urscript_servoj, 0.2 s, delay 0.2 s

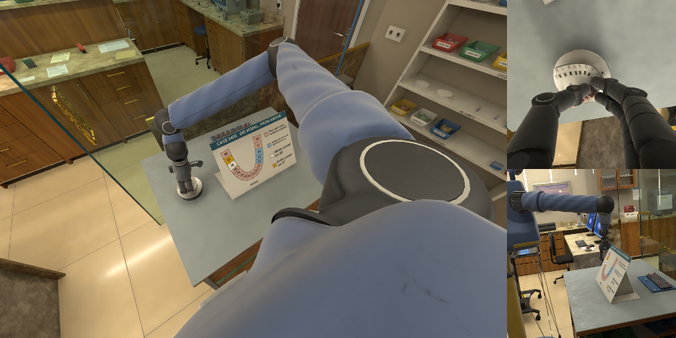R joints 83 43 -106 111 -66 -15 5, 677 -190 962, 7 7 -99, -87 49 -2, 3, tips 0 -13 176, 15 8 177, -15 16 178. Torso joints 918. Base. Head -45 52. Camera 111 -60 1727, 43 -43 -79, -71 -71 0
servoj([1.4412, 0.7463, -1.8541, 1.9324, -1.1560, -0.2578, 0.0809])
rq_move(250)
set_thumb([0.000, -0.013, 0.176])
set_index([0.015, 0.008, 0.177])
set_middle([-0.015, 0.016, 0.178])
set_torso([0.918])
set_base([0.000, 0.000, 0.0000])
set_head([-0.7866, 0.9064])

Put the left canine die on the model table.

servoj([1.4495, 0.7226, -1.8621, 1.9052, -1.1829, -0.2207, 0.0884])
rq_move(255)
set_thumb([0.000, -0.010, 0.175])
set_index([0.015, 0.007, 0.177])
set_middle([-0.015, 0.011, 0.176])
set_base([0.000, 0.000, 0.0001])
